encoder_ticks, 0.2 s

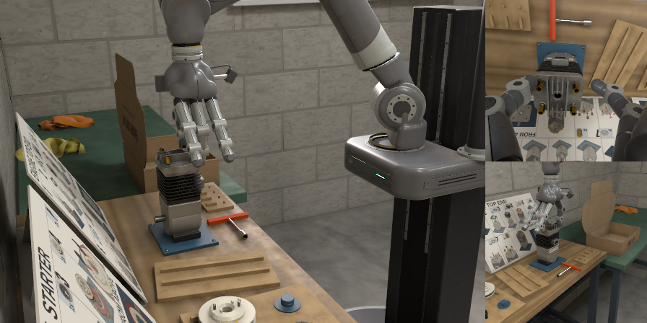R joints 28 26 47 89 -44 87 -95, 616 65 1048, 0 2 -100, -1 100 2, 79, tips 0 -55 176, 30 125 157, 0 47 178, -30 124 157. Torso joints 681. Base. Camera 897 1036 1364, -35 -88 -33, -92 38 -2
2367,2348,2581,3057,1543,3035,969,79,0,-55,176,30,125,157,0,47,178,-30,124,157,681,0,0,2048

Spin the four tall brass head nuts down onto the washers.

2417,2316,2585,3097,1575,3020,939,74,0,-49,176,30,125,157,0,48,178,-30,124,157,681,0,0,2048
